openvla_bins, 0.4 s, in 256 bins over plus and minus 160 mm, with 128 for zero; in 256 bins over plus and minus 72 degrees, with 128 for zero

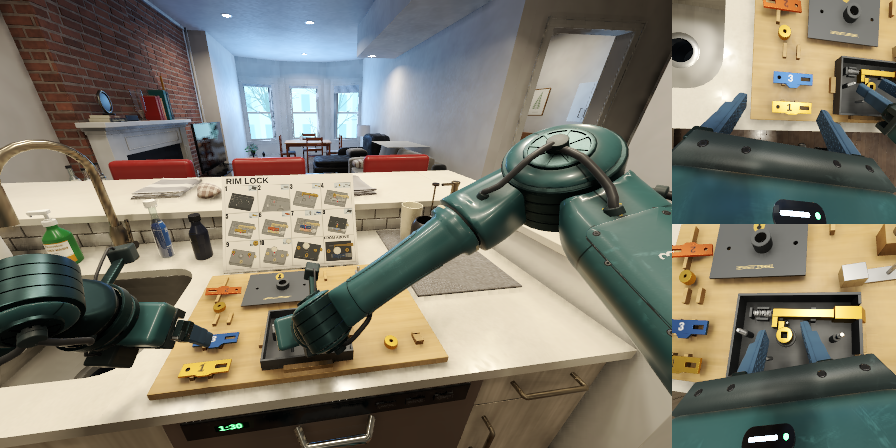R -68 212 490, -24 42 87, 93 -16 34, 46. L -261 182 382, 2 56 83, 100 0 -2, 98. Base. Camera 1359, 0 -91 -41

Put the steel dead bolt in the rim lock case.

132 108 124 127 129 128 105 128 128 128 128 128 128 227 128 128 128
